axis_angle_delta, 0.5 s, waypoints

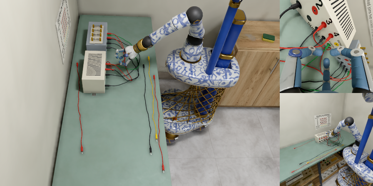R 564 165 132, 73 0 -68, 34 -86 37, 22, tips 0 -19 132, 16 10 133, -16 10 133. Base. Camera 438 1528 1397, -2 -65 -76, -100 -6 7

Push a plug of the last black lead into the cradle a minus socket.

position: -6.6 -1.9 -1.8; rotation: 0.03 0.17 -0.98 31.5; gripper: 2.3; thumb: 0.0 0.0 0.0; index: 0.0 0.0 0.0; middle: 0.0 0.0 0.0
base: 0.0 0.0 0.0
